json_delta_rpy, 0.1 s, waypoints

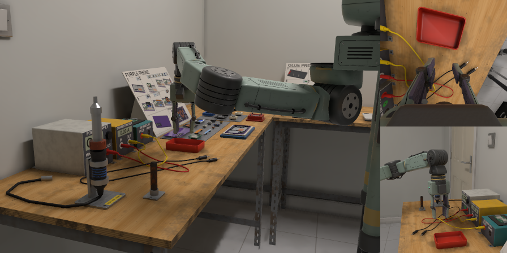R 685 -14 860, 3 -7 -100, -96 -28 -1, 40. Base. Camera 156 1048 1121, 42 -88 -21, -90 -43 0

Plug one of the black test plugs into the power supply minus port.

{"arm": {"position": {"x": -49.3, "y": 18.7, "z": -10.5}, "rotation": {"roll": -0.1, "pitch": 0.5, "yaw": -34.0}}, "base": {"forward": -0.4, "left": 0.1, "turn_left": 0.0}}
